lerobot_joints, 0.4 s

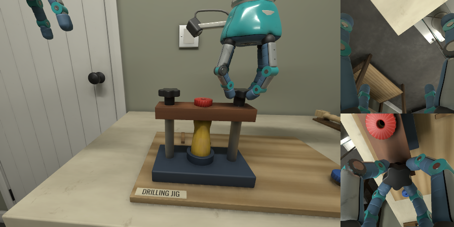R joints 111 52 -96 105 -67 75 -40, 429 -140 173, 0 0 -100, 34 -94 0, 30, tips 0 -22 122, 25 0 122, 0 22 122, -20 0 122. L joints 97 61 -61 107 -69 103 -19, 407 196 270, 0 0 -100, 0 -100 0, 126, tips 0 73 123, 73 0 123, 0 -73 123, -73 0 123. Torso joints 436. Base. Camera 170 -5 214, 95 -5 -30, -5 -100 0
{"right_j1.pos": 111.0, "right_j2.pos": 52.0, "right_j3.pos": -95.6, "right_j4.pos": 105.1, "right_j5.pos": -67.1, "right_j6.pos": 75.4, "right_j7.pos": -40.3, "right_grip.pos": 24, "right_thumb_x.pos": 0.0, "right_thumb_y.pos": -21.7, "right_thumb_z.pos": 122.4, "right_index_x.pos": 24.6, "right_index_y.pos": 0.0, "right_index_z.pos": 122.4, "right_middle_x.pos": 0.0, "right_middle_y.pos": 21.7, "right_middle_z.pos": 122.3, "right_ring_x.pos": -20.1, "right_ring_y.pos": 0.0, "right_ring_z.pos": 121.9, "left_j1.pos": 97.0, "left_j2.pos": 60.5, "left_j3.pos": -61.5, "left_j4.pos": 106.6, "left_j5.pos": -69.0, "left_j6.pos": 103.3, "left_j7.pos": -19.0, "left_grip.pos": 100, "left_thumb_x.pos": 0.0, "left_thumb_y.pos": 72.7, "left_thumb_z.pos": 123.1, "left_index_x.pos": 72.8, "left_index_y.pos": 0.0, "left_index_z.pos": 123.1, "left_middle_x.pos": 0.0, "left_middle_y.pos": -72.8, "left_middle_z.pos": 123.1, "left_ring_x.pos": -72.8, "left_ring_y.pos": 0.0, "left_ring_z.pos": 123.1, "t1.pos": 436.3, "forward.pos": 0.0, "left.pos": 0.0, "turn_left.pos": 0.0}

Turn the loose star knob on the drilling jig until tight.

{"right_j1.pos": 116.6, "right_j2.pos": 51.2, "right_j3.pos": -102.7, "right_j4.pos": 105.2, "right_j5.pos": -63.4, "right_j6.pos": 71.0, "right_j7.pos": 12.9, "right_grip.pos": 12, "right_thumb_x.pos": 0.0, "right_thumb_y.pos": 5.2, "right_thumb_z.pos": 105.9, "right_index_x.pos": -13.0, "right_index_y.pos": -1.0, "right_index_z.pos": 97.4, "right_middle_x.pos": 0.0, "right_middle_y.pos": -13.4, "right_middle_z.pos": 98.3, "right_ring_x.pos": 13.3, "right_ring_y.pos": -1.0, "right_ring_z.pos": 98.9, "left_j1.pos": 97.0, "left_j2.pos": 60.5, "left_j3.pos": -61.5, "left_j4.pos": 106.7, "left_j5.pos": -69.0, "left_j6.pos": 103.3, "left_j7.pos": -19.0, "left_grip.pos": 100, "left_thumb_x.pos": 0.0, "left_thumb_y.pos": 72.7, "left_thumb_z.pos": 123.1, "left_index_x.pos": 72.8, "left_index_y.pos": 0.0, "left_index_z.pos": 123.1, "left_middle_x.pos": 0.0, "left_middle_y.pos": -72.8, "left_middle_z.pos": 123.1, "left_ring_x.pos": -72.8, "left_ring_y.pos": 0.0, "left_ring_z.pos": 123.1, "t1.pos": 436.8, "forward.pos": -0.3, "left.pos": 0.0, "turn_left.pos": 0.0}
